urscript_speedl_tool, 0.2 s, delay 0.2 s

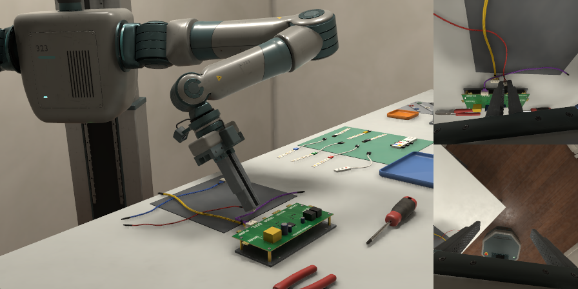R -466 180 896, 0 100 0, -99 0 16, 128. L 50 433 1013, 45 86 -24, 50 -1 87, 9. Camera 473, -1 29 96, 100 4 0

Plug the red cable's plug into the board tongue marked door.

speedl(in_tool([0.000, 0.000, 0.000, 0.00, 0.00, 0.00]), a=5) # right
rq_move(0) # right
speedl(in_tool([-0.024, -0.020, 0.014, 0.14, -0.01, 0.24]), a=5) # left
rq_move(254) # left
